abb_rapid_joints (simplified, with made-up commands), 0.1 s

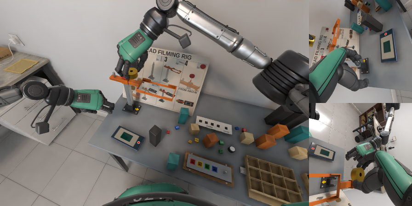R joints 82 26 -65 86 106 -78 -75, 483 38 293, 27 20 -94, -59 81 1, 35, tips 15 21 124, 24 70 126, 6 72 125, -10 42 56, -22 42 51. L joints 80 75 -92 118 102 -38 -65, 433 181 143, 34 -3 -94, 0 100 -4, 46, tips 15 -16 124, 23 -78 125, 6 -77 125, -10 -40 66, -21 -39 60. Torso joints 285. Base. Head -5 46. Camera 116 -7 565, 63 -6 -78, -9 -100 1
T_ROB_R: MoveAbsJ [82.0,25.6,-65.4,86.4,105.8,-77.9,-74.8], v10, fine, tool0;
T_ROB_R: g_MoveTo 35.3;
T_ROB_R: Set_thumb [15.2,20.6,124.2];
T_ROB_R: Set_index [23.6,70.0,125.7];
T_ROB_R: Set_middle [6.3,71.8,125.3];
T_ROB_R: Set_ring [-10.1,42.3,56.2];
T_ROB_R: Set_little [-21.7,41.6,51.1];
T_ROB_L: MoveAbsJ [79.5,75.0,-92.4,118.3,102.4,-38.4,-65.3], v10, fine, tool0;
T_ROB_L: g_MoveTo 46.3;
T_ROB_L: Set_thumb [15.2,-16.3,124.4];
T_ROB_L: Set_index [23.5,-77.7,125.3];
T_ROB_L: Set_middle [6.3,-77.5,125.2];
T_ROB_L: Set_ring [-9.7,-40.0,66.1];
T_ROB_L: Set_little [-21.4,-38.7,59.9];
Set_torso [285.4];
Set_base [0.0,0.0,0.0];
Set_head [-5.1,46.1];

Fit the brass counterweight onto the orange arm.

T_ROB_R: MoveAbsJ [83.9,15.4,-67.2,71.9,104.3,-77.0,-80.0], v600, fine, tool0;
T_ROB_R: g_MoveTo 20.4;
T_ROB_R: Set_thumb [15.4,34.2,121.3];
T_ROB_R: Set_index [22.6,63.1,124.3];
T_ROB_R: Set_middle [6.3,64.9,123.3];
T_ROB_R: Set_ring [-10.6,41.8,56.8];
T_ROB_R: Set_little [-21.3,41.5,51.5];
T_ROB_L: MoveAbsJ [79.5,75.0,-92.4,118.4,102.4,-38.4,-65.3], v20, fine, tool0;
T_ROB_L: Set_thumb [15.2,-16.6,124.4];
T_ROB_L: Set_index [23.5,-78.5,125.1];
T_ROB_L: Set_middle [6.1,-77.4,125.1];
T_ROB_L: Set_ring [-9.7,-39.9,66.0];
T_ROB_L: Set_little [-21.2,-38.7,60.0];
